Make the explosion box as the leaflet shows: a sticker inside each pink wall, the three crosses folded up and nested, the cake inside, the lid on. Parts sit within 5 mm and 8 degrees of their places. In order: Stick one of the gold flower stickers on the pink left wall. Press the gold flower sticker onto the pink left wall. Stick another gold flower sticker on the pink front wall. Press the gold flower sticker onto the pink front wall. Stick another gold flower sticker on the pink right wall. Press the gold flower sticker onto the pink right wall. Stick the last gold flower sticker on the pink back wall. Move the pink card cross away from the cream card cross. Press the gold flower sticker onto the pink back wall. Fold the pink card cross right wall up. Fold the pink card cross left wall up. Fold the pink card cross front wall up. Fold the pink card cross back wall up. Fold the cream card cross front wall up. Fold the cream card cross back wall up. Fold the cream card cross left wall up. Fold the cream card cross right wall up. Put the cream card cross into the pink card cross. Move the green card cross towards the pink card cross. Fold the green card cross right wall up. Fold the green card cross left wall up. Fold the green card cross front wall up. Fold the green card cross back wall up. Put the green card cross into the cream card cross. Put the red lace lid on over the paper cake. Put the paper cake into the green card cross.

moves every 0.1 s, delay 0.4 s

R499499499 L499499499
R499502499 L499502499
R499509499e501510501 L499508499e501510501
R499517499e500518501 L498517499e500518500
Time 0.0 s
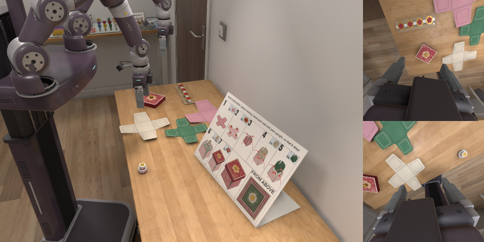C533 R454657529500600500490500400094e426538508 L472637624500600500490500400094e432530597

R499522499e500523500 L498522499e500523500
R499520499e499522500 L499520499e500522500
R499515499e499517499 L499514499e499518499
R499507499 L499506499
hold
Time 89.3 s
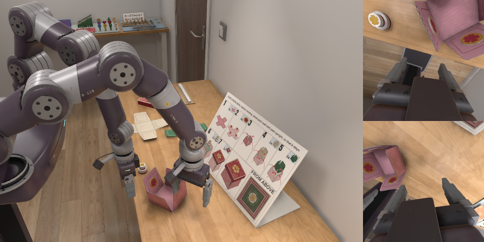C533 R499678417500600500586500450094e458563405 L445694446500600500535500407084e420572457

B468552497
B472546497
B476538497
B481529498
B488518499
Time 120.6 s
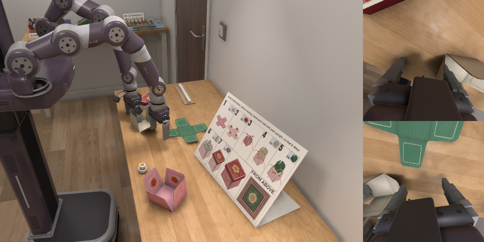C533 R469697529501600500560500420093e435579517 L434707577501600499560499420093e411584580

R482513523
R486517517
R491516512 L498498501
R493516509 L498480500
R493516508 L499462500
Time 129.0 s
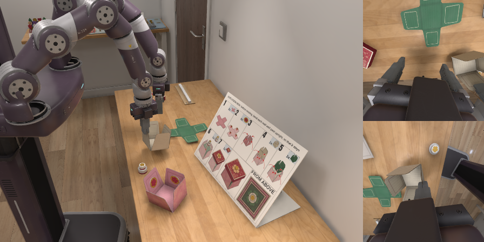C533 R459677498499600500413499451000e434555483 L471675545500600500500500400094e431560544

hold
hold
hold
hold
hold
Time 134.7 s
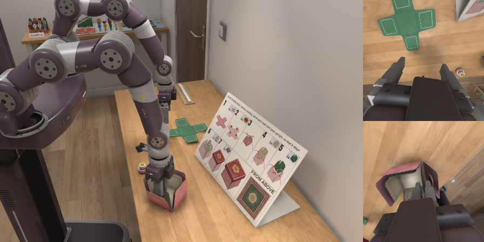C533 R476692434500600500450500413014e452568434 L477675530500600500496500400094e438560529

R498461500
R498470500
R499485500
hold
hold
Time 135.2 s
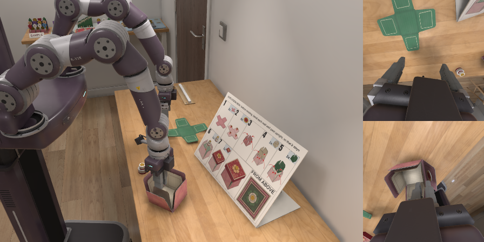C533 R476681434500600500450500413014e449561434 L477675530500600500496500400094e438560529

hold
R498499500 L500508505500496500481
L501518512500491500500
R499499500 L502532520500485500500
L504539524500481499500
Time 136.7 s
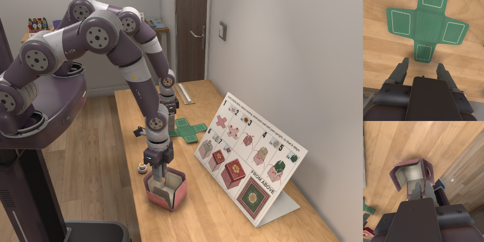C533 R476676434500600500450500413014e445555434 L479694541500600500528500404075e445576537

L495524499500499500500
L497519499
L498513500
L499506500
hold
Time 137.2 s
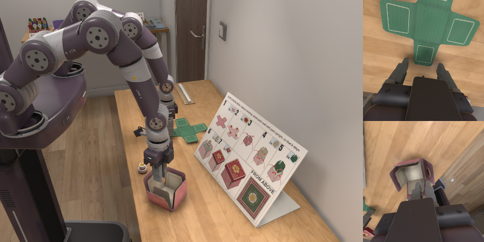C533 R476676434500600500450500413014e445555434 L477702541500600500529500404075e446581537

hold
hold
L499499500500500500478
hold
hold
hold
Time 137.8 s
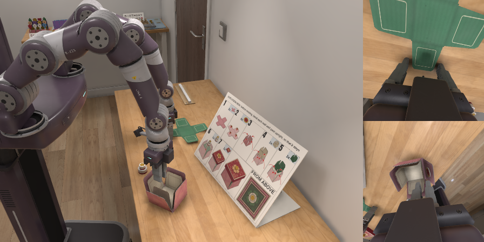C533 R476676434500600500450500413014e445555434 L477707541500600500530500404075e447587537

L499492500
L499480500500500500494
L499465499500501500500
L498454499500503500500
L492457496500512500500
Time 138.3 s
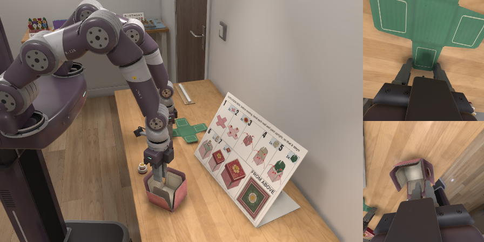C533 R476676434500600500450500413014e445555434 L477707541500600500530500404057e447587537

L484471491500526501500
L477486486500537501500
L473495485500543501500
L472499484500545500500
L471500484500546500500
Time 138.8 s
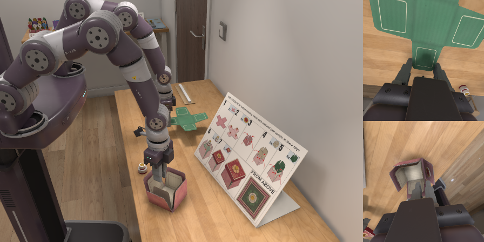C533 R476676434500600500450499413014e445555434 L475689540501600500518500402057e442571536

L473500486500542501500
L478501488500535501500
L485511492500524500500
L493527496500511500500
L497538499500503500500
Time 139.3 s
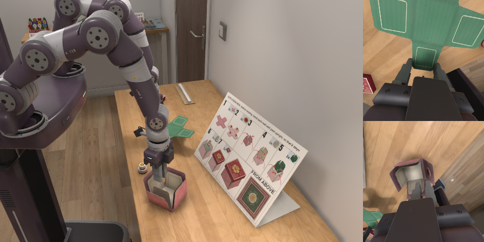C533 R476676434500600500450499413014e445555434 L461687532500600500443500418057e437565531

L500539500
Re501501500 L500532500e506531501
L499521500
L498510500
L498503500
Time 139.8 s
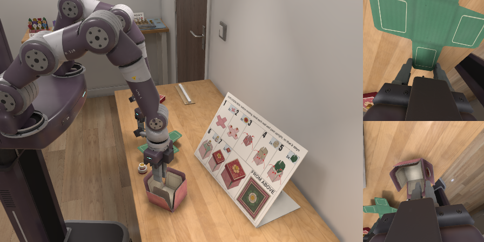C533 R476676434500600500450500413014e445555434 L457699529499600500422500437057e439572529

hold
hold
hold
L499500500500500500518
hold
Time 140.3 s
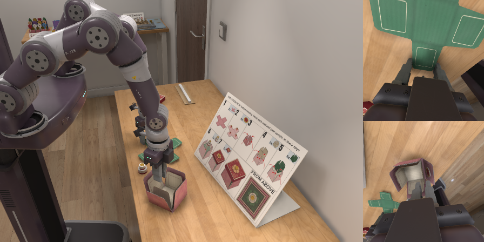C533 R476676434500600500450500413014e445555435 L457707529500600500422500437057e441582529

hold
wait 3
R491499511500502500540 L500485500
R481499523500504500540 L503472500
R471499538500507499540 L516470498
R464499549500509500540 L533477494
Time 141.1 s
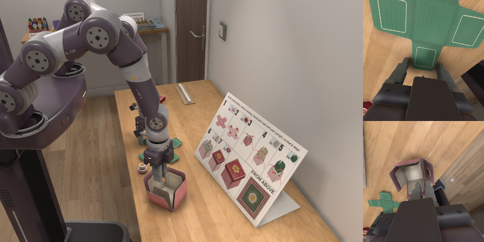C533 R476676434500600500450500413014e445555434 L457707529500600500422500437075e441582529

R460501554500510500539 L551486491
R460504554501510500500 L560493490
R462515551501510500500 L553497491
R464526548501510501500 L539498492
R466537544501510501500 L521499495
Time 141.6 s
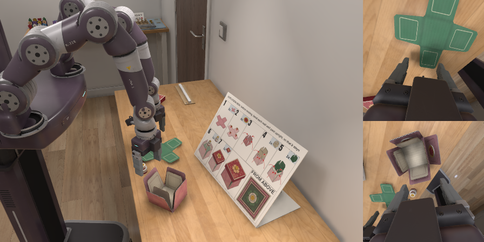C533 R464676451500600499441499419094e442552445 L466696528500600500422500437075e440574528

R469542540500510500500
R476537531500508499500 L501498500
R486526522500506499500
R495513513
R499505506
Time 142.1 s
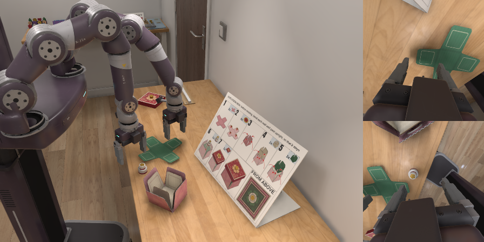C533 R445688476499600500427499432094e438559469 L487695524499600500422500437075e448580526

Re507500504
R501499500501500500500
Re508499504
Re509499505
Re510499506
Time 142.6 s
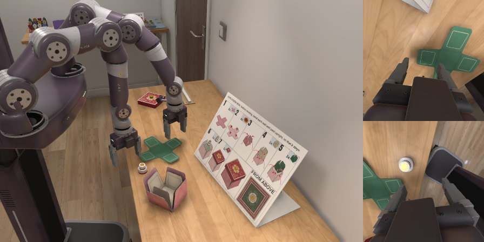C533 R439699484500600499422500437094e435571480 L487695524500600500422500437075e448580526

Re510499507
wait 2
R497511501 L499514499500500500519
R496522502 L499527499499499500500
R498523503 L498530500
R501516503501499500500 L499522500
R501508501 L499514500
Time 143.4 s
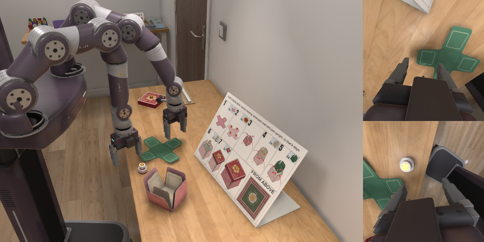C533 R440699484500600500422500437094e434571479 L487695524500600500422500437077e448580526

R501503501501500500500 L498507499
R502500502
R504500503
R504497503
R504493502
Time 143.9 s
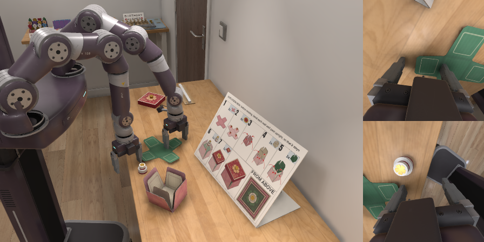C533 R439708485500600500423500436094e434580480 L487707525499600499423499436093e450591526

R505488503
R506484504
R509481507
R512479510
R516481513
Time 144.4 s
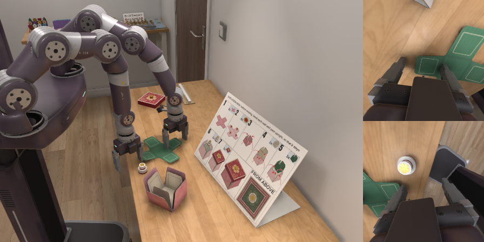C533 R441706486499600500423499437093e433580480 L487707524499600499423499436093e450591526

R519484515
R522490517
R522495518
R520505516
R517512514
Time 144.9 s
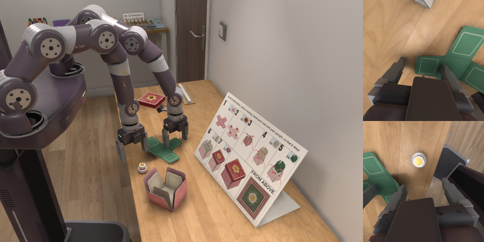C533 R447696491500600501423500437094e432571479 L487707524499600499423499437093e450591526

R512515510
R508514507 L499501500
R506513505 L500490501
R505512504 L503478503
R503512503 L514474511
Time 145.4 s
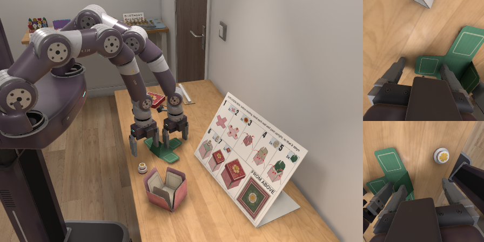C533 R457699499499600500423500437094e435576481 L487707524499600499423499436093e450591526

R501512501 L523480519
R501508500 L524488520
R500503500 L521494517
L523498518
L525499520
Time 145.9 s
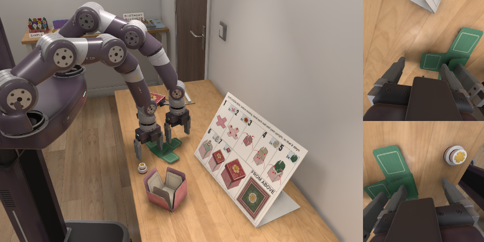C533 R460706502499600500423500437094e437584482 L491699528500600499423500436094e450586527

L516499514
L506499505
hold
hold
hold
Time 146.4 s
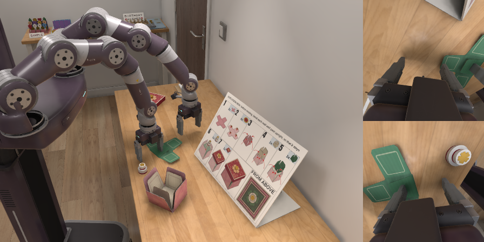C533 R460707502500600501423501437093e437586482 L504697538499600499423499436094e454591535

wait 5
L500499499
hold
hold
L499499499
R498498498
R495483495
R491468492
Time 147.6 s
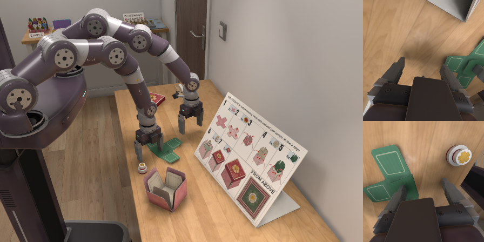C533 R460707502500600501423501437094e437586482 L504697538500600499423499436094e454592534

R486469489
R484478487
R487478490
R493474495
R504480503
R512490509
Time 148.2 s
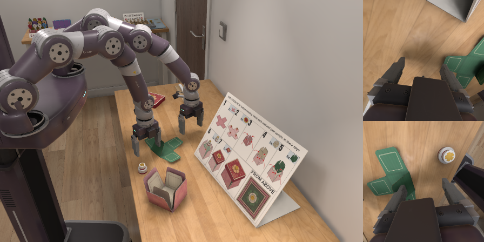C533 R457698499500600501423501437094e435576481 L504697538500600499423499436094e454591534

R511497508
hold
hold
hold
hold
